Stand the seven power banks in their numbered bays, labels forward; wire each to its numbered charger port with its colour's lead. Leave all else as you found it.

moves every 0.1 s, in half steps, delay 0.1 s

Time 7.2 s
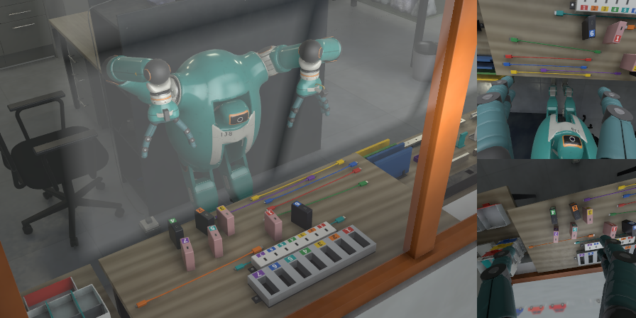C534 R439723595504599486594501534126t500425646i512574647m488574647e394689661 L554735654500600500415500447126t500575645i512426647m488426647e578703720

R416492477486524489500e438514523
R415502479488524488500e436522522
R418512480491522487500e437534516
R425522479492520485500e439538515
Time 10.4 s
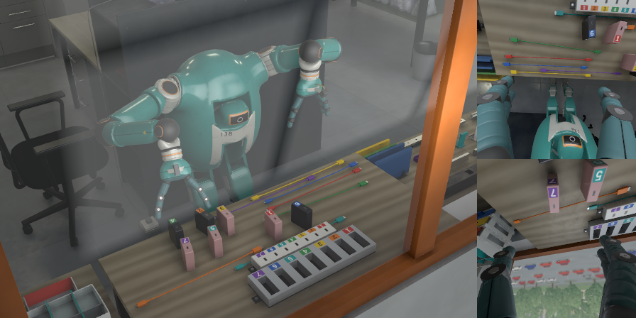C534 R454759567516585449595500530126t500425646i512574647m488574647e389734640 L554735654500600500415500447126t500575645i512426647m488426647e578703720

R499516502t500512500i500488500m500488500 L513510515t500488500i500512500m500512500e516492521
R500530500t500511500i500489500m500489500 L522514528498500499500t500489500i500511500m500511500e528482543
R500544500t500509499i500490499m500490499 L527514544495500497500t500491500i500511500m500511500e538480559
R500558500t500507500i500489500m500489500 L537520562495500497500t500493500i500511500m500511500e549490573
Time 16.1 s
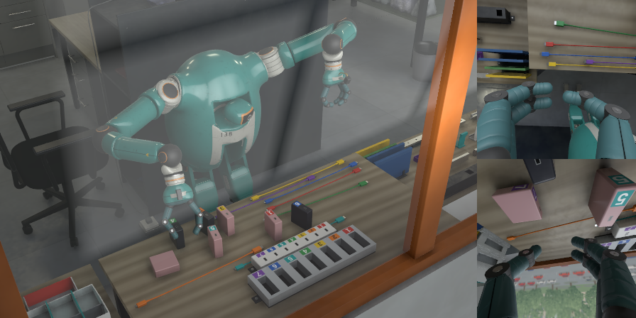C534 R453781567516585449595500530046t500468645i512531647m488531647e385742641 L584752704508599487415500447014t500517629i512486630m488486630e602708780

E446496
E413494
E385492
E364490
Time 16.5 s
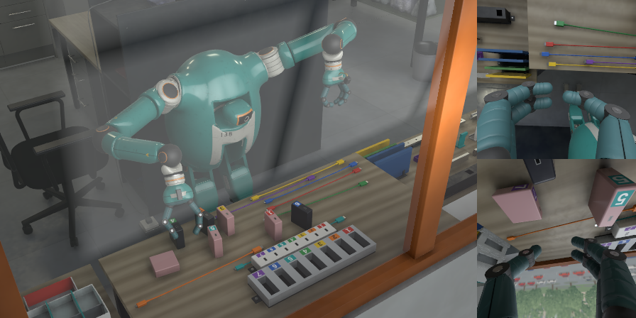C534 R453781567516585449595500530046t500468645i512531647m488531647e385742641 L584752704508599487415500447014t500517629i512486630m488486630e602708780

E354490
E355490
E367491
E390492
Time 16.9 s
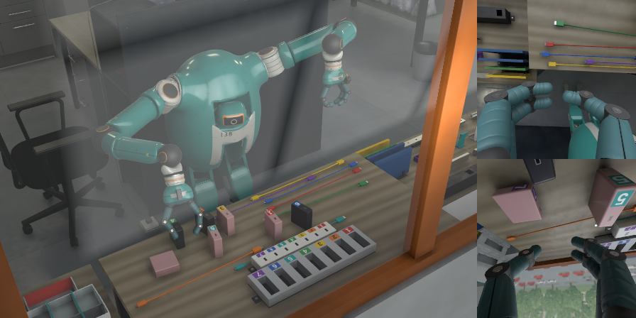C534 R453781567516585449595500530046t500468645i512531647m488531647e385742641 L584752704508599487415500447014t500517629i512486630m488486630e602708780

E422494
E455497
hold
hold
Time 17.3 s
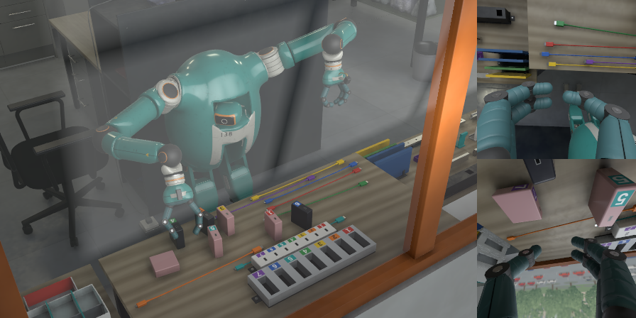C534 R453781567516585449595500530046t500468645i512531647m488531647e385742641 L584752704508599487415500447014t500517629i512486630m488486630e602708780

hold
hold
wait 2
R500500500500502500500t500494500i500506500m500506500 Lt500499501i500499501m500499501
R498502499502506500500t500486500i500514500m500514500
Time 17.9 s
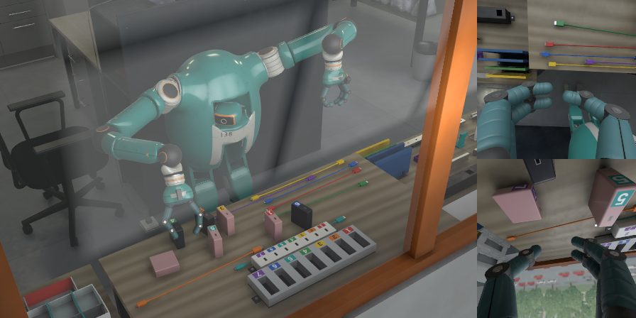C534 R453781567516585449596500529048t500467645i512532647m488532647e385742641 L584752704508599487415500447014t500517629i512486630m488486630e602708780

R496504499504514499500t500479500i500522500m500522500
R496504499506520499500t500481500i500519500m500519500
R496506499506526499500t500488500 Li500499500m500499500
R491508498507532496500
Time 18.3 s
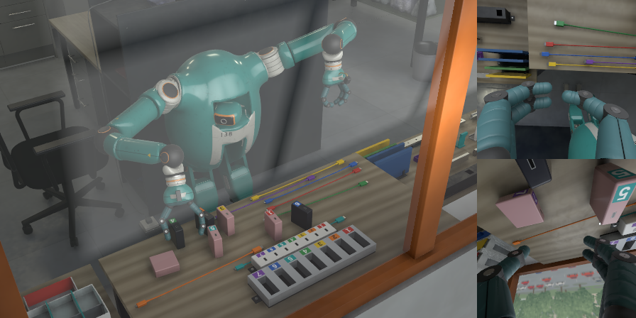C534 R452782567511586450598498518088t500447646i512552647m488552647e386743640 L584752704508599487415500447013t500516630i512486631m488486631e602708780

R489508499507536496500
R491508498507536496500
R491508498509536496500
R491508496510536498500
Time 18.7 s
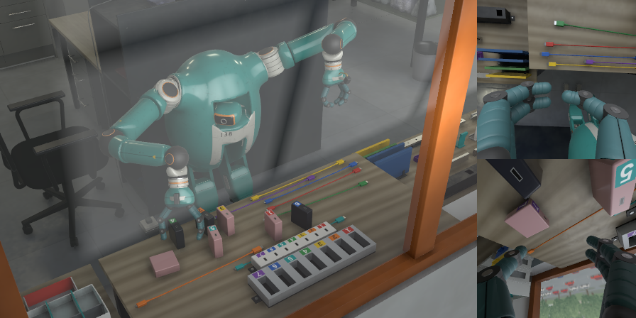C534 R450784567500589454599495491093t500444646i512554647m488554647e391745638 L584752704508599487415500447014t500516630i512485631m488485631e602708780

R491508496508536498500
R491508498507536496500
R489508499509536496500
R489508497509534496500e523498492
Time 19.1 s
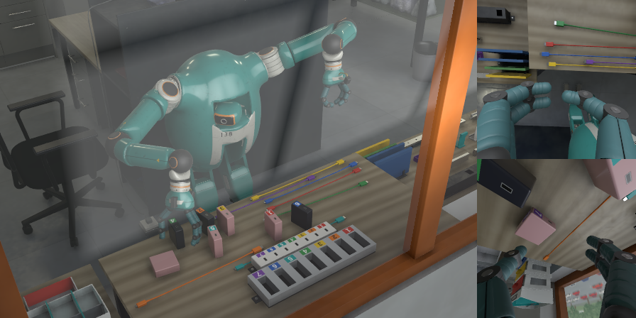C534 R448786566491592461593494463093t500444646i512554647m488554647e396746636 L584752704508599487415500447014t500516630i512485631m488485631e602708780

R491510496507534496500e523496492
R491508498507536496500
R489510499510536498500
R491508496508536498500
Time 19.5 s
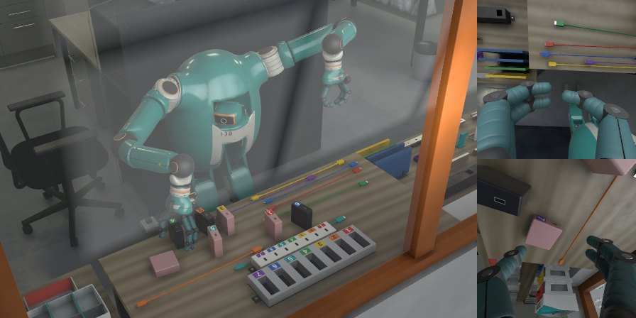C534 R445788566484594470579494439093t500444646i512554647m488554647e401746634 L584752704508599487415500447014t500516630i512485631m488485631e602707781

R491508496507536496500
R489508497507536496500
R489508497507534496500
R491508498507532496500
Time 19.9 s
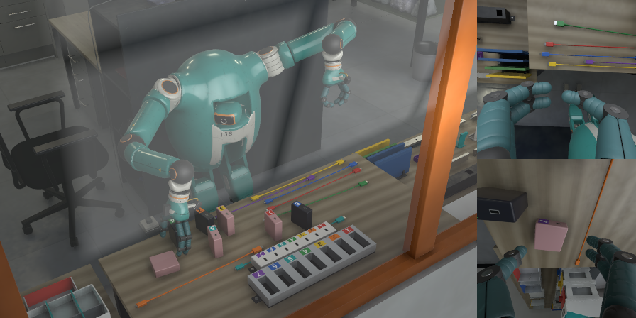C534 R443789565480596481559497419093t500444646i512554647m488554647e407746633 L584752704508599487415500447014t500516630i512485631m488485631e602707780

R491506498508528498500
R493504498506522499500
R496504499504516499500
R498502499502510500500
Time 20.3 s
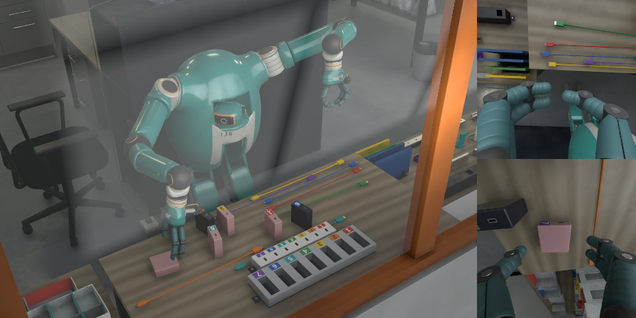C534 R441791565479597491541500409093t500444646i512554647m488554647e412746632 L584752704508599487415500447014t500516630i512485631m488485631e602707781

hold
hold
hold
R498510500t500504500i500499500m500499500
R496520499500502498500t500512500i500493500m500493500
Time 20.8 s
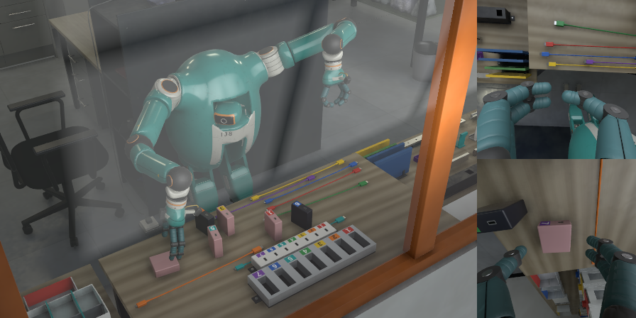C534 R441791565479597491539501408093t500444646i512554647m488554647e413746632 L584752704508599487415500447014t500516630i512485631m488485631e602707781

R493534498t500505500i500498500m500498500
R493546498501502498500t500512500i500492500m500492500
R496548499t500495500i500501500m500501500
R496544499500502500500
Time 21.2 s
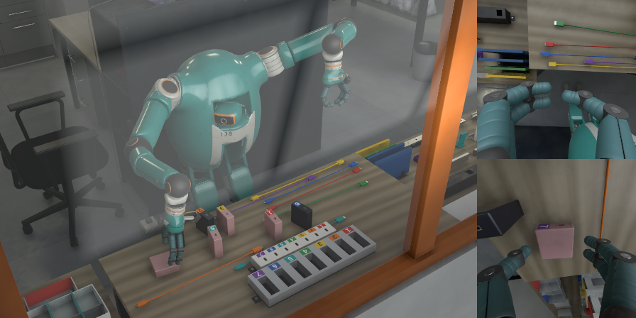C534 R440798565480598492538500408081t500452646i512550647m488550647e412750632 L584752704508599487415500447014t500516630i512485631m488485631e602707781

R498538500
R500530500
R500518500
R500510500
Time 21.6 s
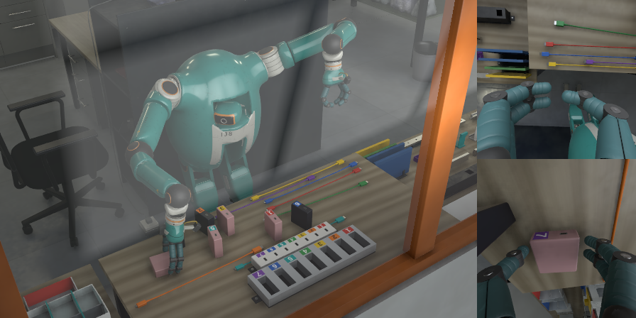C534 R439807564480598492537500407087t500447646i512551647m488551647e412754633 L584752704508599487415500447014t500516630i512485631m488485631e602707781

hold
R500502500
Rt500506500i500497500m500497500
Rt500514500i500489500m500489500
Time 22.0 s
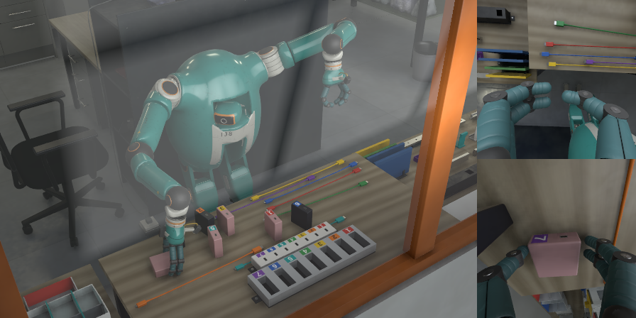C534 R439808565480598492537500407087t500447646i512551647m488551647e412754633 L584752704508599487415500447014t500516630i512485631m488485631e602707781

hold
Rt500508500i500489500m500489500
Rt500493500i500500499m500500499
Rt500506499i500492499m500492499
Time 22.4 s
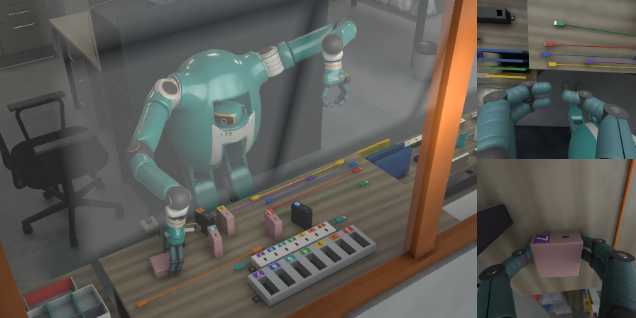C534 R439808564480598492537500407069t500457646i512543647m488543647e412754633 L584752704508599487415500447014t500516630i512485631m488485631e602707781

Rt500521496i500483497m500483497
Rt500532493i500476496m500475496
Ri500477496
Rt500534491i500471494m500471494
hold
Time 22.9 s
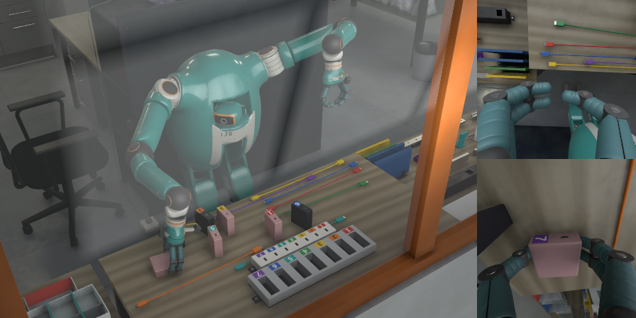C534 R439808564480598492537500407065t500457645i512539646m488540646e412754633 L584752704508599487415500447014t500516630i512485631m488485631e602707781

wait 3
R500498500
R500490500
R500476500
R500456500
R500436502
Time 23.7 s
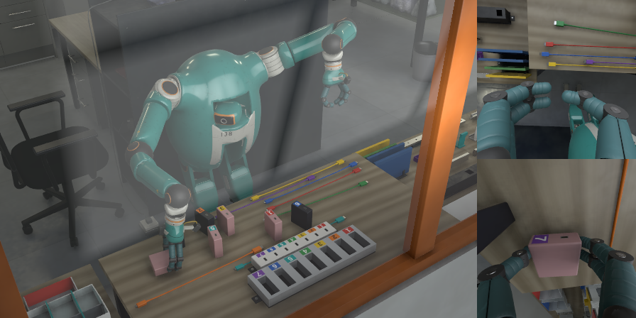C534 R439805564480598492537500407065t500457645i512539646m488540646e412753633 L584752703508599487415500447014t500516630i512485631m488485631e602707781

R502416501
R502402501
R510406506503500495500
R519420512506498490500
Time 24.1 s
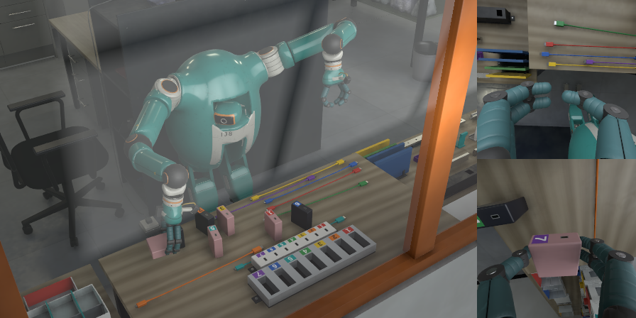C534 R440784565482598493537500407065t500457645i512539646m488540646e413743631 L584752704508599487415500447014t500516630i512485631m488485631e602707781

R533438516509498485500
R547458521511498479500e510472498
R561478528513498472500e504478499
R566490533517496469500e502488500
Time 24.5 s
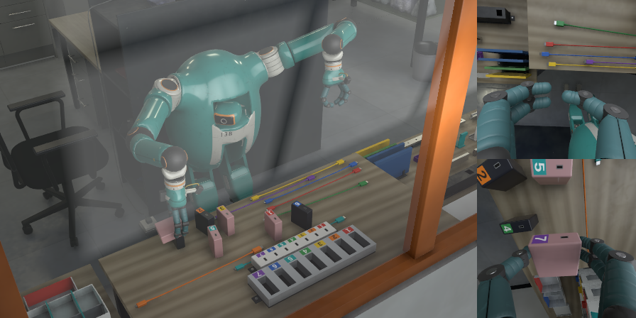C534 R448774569495600499539501408065t500457645i512539646m488540646e415738631 L584752703508599488415500447014t500516630i512485631m488485631e602707780

R570494534516496467500e504500499
R573500535518498466500e508514498
R575496535518496465500e510518499
R573500535518496465500
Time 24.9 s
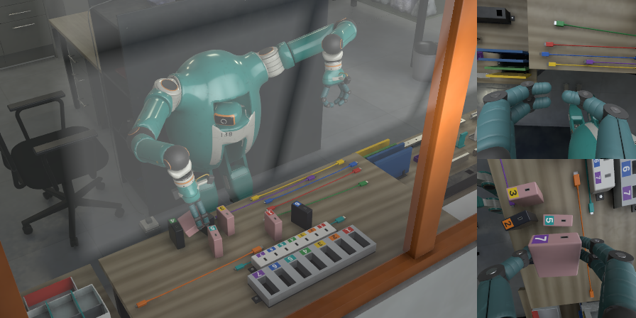C534 R465773577520597513542503409065t500457645i512539646m488540646e416738631 L584752704508599487415500447014t500516630i512485631m488485631e602708780

R570498534516498467500
R570500534516496467500
R570498534518496466500
R570500534518496466500
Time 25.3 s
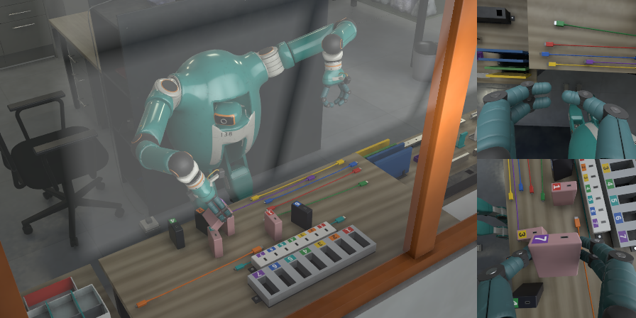C534 R481773585543587525545504411065t500457645i512539646m488540646e419744631 L584752704508599487415500447014t500516630i512485631m488485631e602708780

R572500533516498465500
R572500533516498465500
R573500535518496466500
R573500535518496466500
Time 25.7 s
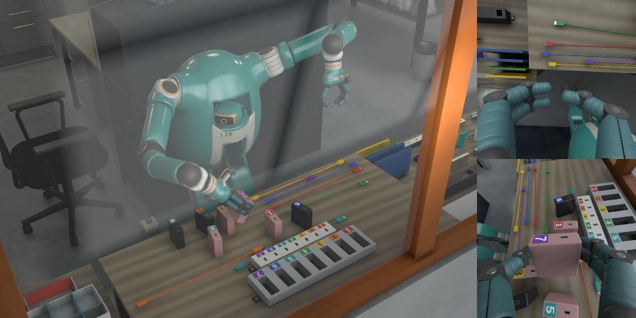C534 R498773593563568537548503412065t500457645i512539646m488540646e422753631 L584752704508599487415500447014t500516630i512485631m488485631e602708780

R573500535516496465500
R573502535516496465500
R572502533516498467500 L500500500
R570502532517498469500
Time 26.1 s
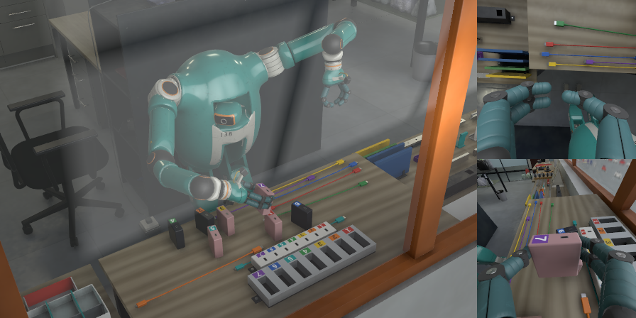C534 R515773601577545546551501414065t500457645i512539646m488540646e429763634 L584752704508599487415500447014t500516630i512485631m488485631e602708780

R559502528514498474500
R547500523511498479500
R531500515506498484500
R518498508504500491500
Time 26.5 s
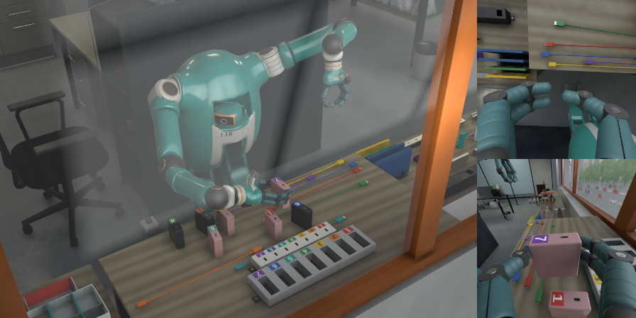C534 R527772607582525551553500415065t500457645i512539646m488540646e437770637 L584752703508599487415500447014t500516630i512485631m488485631e602708780

R507500504
hold
R500500500500500500500
hold
hold
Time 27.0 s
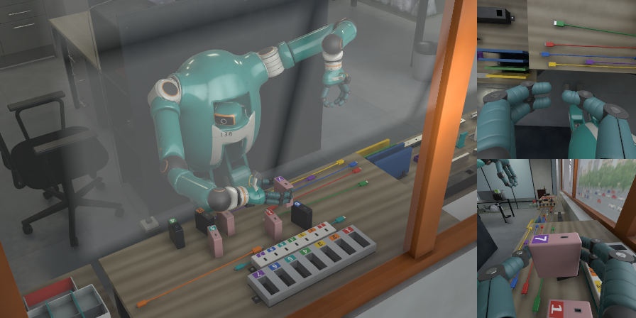C534 R529772607583522551553500415065t500457645i512539646m488540646e439772638 L584752703508599487415500447014t500516630i512485631m488485631e602708780

hold
B503497500
B508492500
B514487500
B520482500
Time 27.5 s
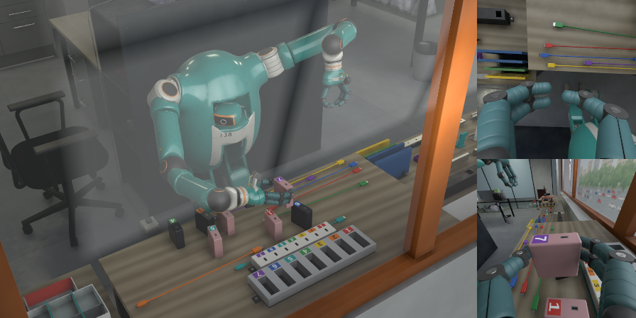C534 R528772603583522551553500415065t500457645i512539646m488540646e438772634 L583752700508599487415500447014t500516630i512485631m488485631e601708776

B526477500
B530473500
B533469500
B535467500
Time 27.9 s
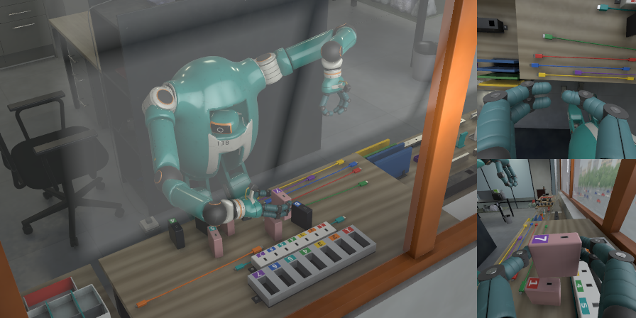C534 R526772589583522551553500415065t500457645i512539646m488540646e436772622 L581752685508599487415500447014t500516630i512485631m488485631e599708764

B538465500
B539465500
B538465500
B538465500
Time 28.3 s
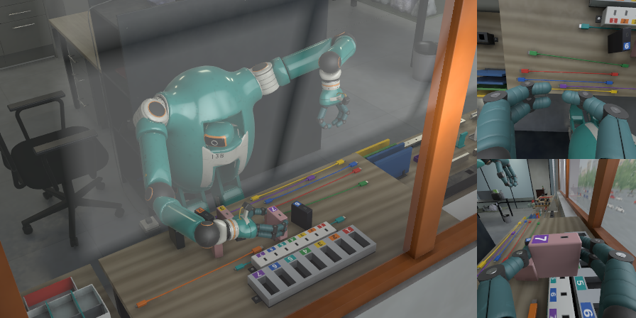C534 R521773566583522551553500415065t500457645i512539646m488540646e431772600 L576752662508599487415500448014t500516630i512485631m488485631e595708742

R499498502 B536466500
B533469500
B530473500
B526476500
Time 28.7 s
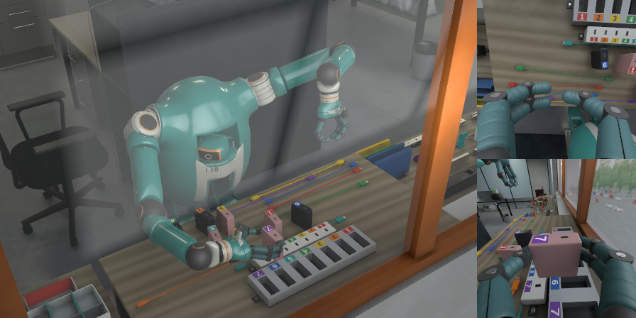C534 R517773545583522551553500415065t500457645i512539646m488540646e427772578 L572752641508599488415500447014t500516630i512485631m488485631e591708721

B521480500
B516485500
B511491499
B505496500
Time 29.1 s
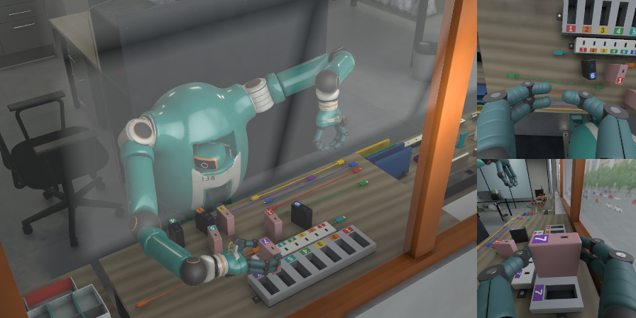C534 R514773533583522551553500415065t500457645i512539646m488540646e424772565 L570752629508599488415500448014t500516630i512485631m488485631e588708708

hold
hold
hold
hold
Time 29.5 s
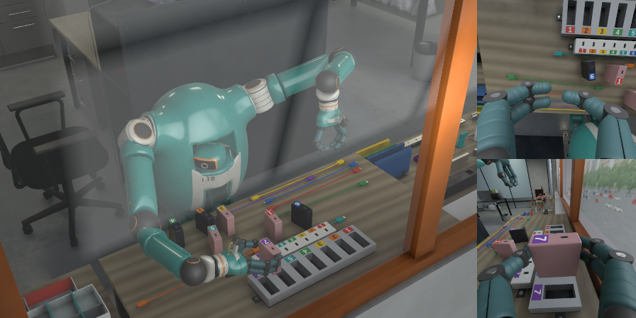C534 R514772533583522551553500415065t500457645i512539646m488540646e424772564 L570752629508599487415500447014t500516630i512485631m488485631e588708706

hold
hold
hold
hold
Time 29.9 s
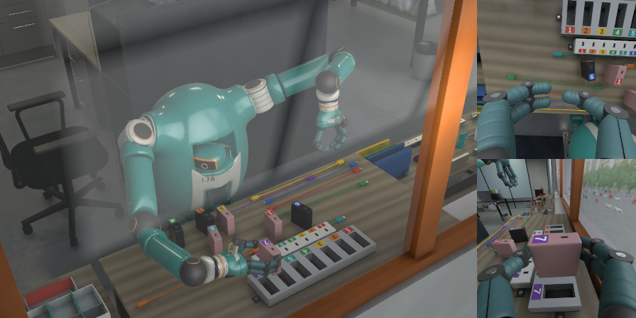C534 R514772533583522551553500415065t500457645i512539646m488540646e424772564 L570752629508599487415500447014t500516630i512485631m488485631e588708706

hold
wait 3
R498514499
R497530497
R495550495502500500500
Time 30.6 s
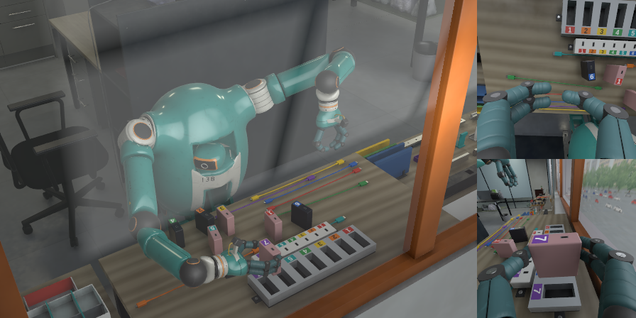C534 R514775533583522551553500415065t500457645i512539646m488540646e424773564 L570752629508599487415500447014t500516630i512485631m488485631e588708706

R493558496502502500500
R495556497
R498546499
R500540500
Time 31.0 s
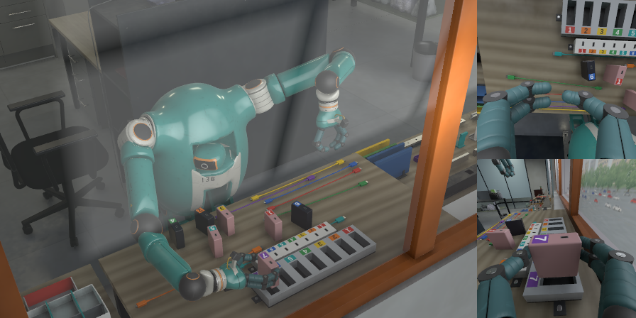C534 R513787532583521551552500415065t500457645i512539646m488540646e425776566 L570752629508599487415500447014t500516630i512485631m488485631e588708706

R500538500
R500536500
R500534500
R500524500
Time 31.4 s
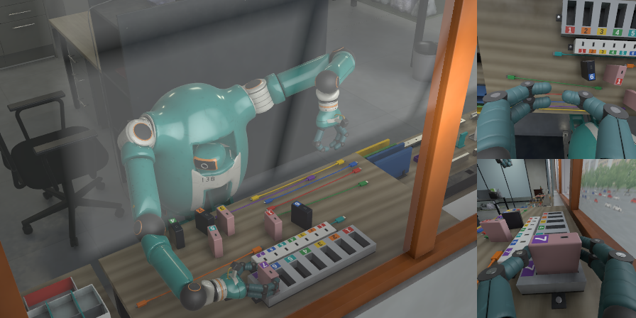C534 R513794532583521551552501415065t500457645i512539646m488540646e427777567 L570752629508599487415500447014t500516630i512485631m488485631e588708706

R500514500
R500506500
R500504500500500502500
hold
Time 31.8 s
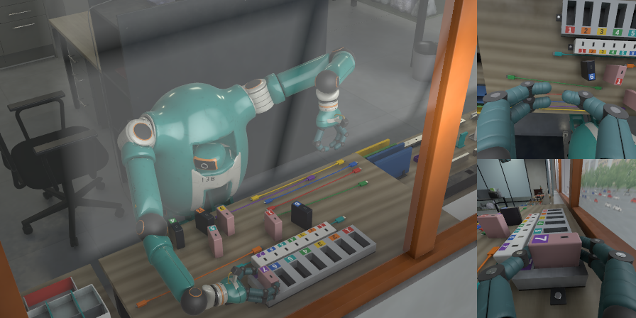C534 R513798532584521551552500415065t500457645i512540646m488540646e428777567 L570752629508599487415500447014t500516630i512485631m488485631e588707706

hold
E509500
E532500
E564500
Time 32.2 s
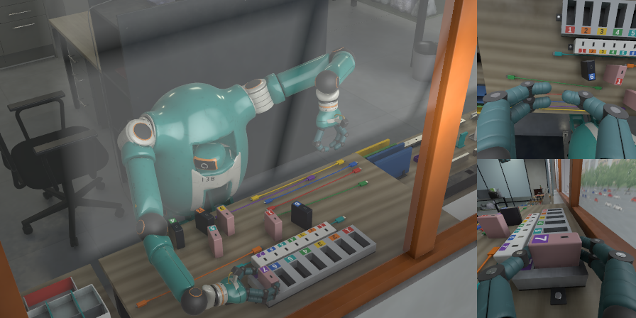C534 R513798532583521551552501415065t500457645i512540646m488540646e429776567 L570752629508599487415500447014t500516630i512485631m488485631e588708706

E595500
E613500
E614500
E595500
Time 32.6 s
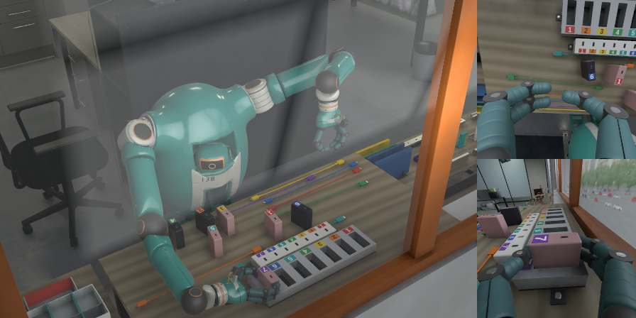C534 R513798532583521551552501415065t500457645i512540646m488540646e429776567 L570752629508599488415500447014t500516630i512485631m488485631e588708706

E562500
hold
hold
hold
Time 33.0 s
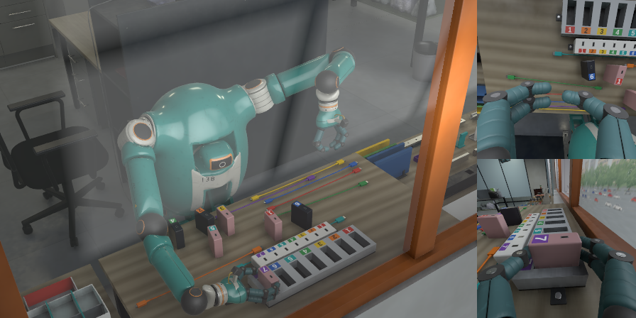C534 R513798532583521551552501415065t500457645i512540646m488540646e429776567 L570752629508599487415500447014t500516630i512485631m488485631e588708706

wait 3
Rt500529494i500476495m500475495
Rt500513499i500490499m500489499
Rt500499500i500501500m500501500
Rt500498500i500502500m500502500
Rt500497500i500503500m500503500
Rt500497500i500503500m500503500
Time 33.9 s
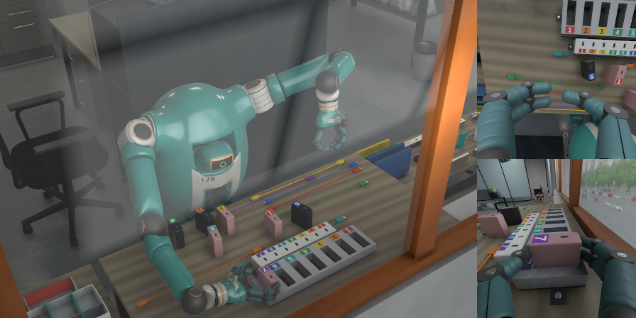C534 R513798532583521551552501415070t500455645i512542646m488542646e429776567 L570752629508599487415500447014t500516630i512485631m488485631e588708706

Rt500493500i500509500m500508500
Rt500495500i500507500m500507500
Rt500497500
hold
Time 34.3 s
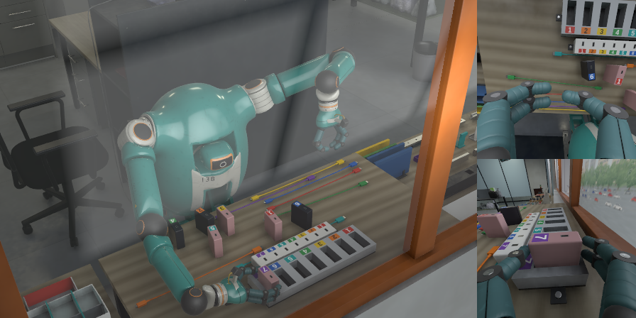C534 R513798532583522551552501415082t500449645i512548646m488548647e428777567 L570752629508599487415500447014t500516630i512485631m488485631e588708706

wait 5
R500498500
hold
hold
R500498500
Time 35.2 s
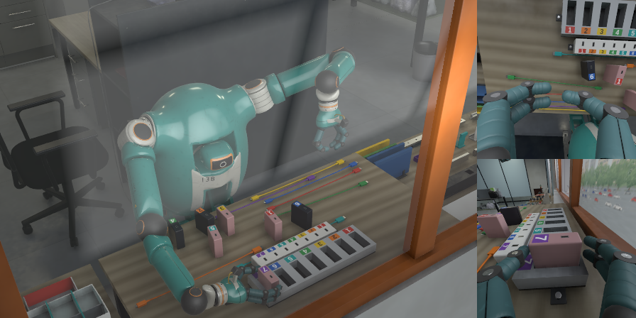C534 R513798532583522551552501415084t500449645i512550646m488550646e428777567 L570752629508599487415500447014t500516630i512485631m488485631e588708706

R500492500
R500482500
R500466500
R500452500
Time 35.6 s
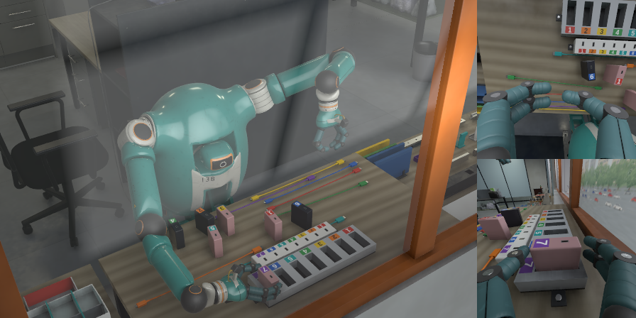C534 R513795532583522551552501415084t500449645i512550646m488550646e428777567 L570752629508599487415500447014t500516630i512485631m488485631e588708706

R502446505496496500500
R505446512491492500500t500505500i500497500m500497500
R510454520486490502500t500513500i500489500m500489500
R512468530481486502500t500513500i500487500m500488500
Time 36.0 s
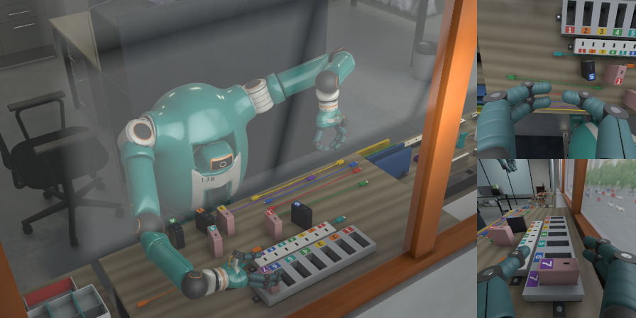C534 R514782534581526553556496417076t500454645i512547646m488547646e426774565 L570752629508599487415500447014t500516630i512485631m488485631e588708706

R516482537475482501500i500488500m500488500
R520494541471478504500t500506500i500489500m500489500
R521498544471478504500i500495500m500495500e509484495
R518500545471478504500t500504500i500496500m500495500
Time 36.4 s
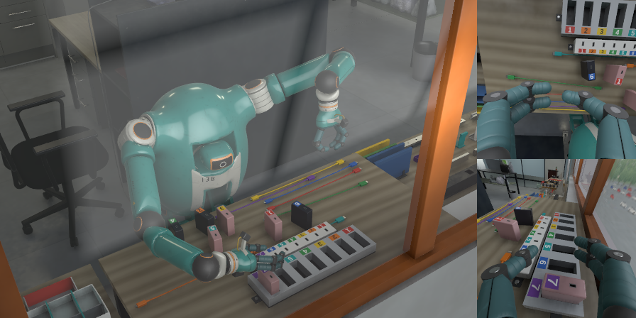C534 R518780542572537558567483427054t500463645i512534646m488534646e428772564 L570752629508599487415500447014t500516630i512485631m488485631e588708706

R518500545470478503500t500502500m500499500
R520500545470478503500t500511498i500491499m500491499
R520498545471478504500t500502500i500499500m500499500
R519498543471478504500t500511498i500492499m500492499
